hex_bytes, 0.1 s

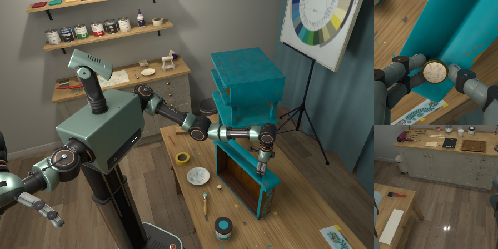R -371 463 248, 50 50 -71, -83 4 -56, 126, tips 0 -75 146, 12 74 147, -12 74 147. L 293 989 847, 0 100 0, 49 0 87, 23, tips 0 21 145, 12 -19 146, -12 -19 146. Camera 1324, -5 62 78, 100 9 0

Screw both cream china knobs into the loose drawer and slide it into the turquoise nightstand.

8008008008008008000008008008008008008008008008008058027FB801801AA6F01800800800800800800800800800
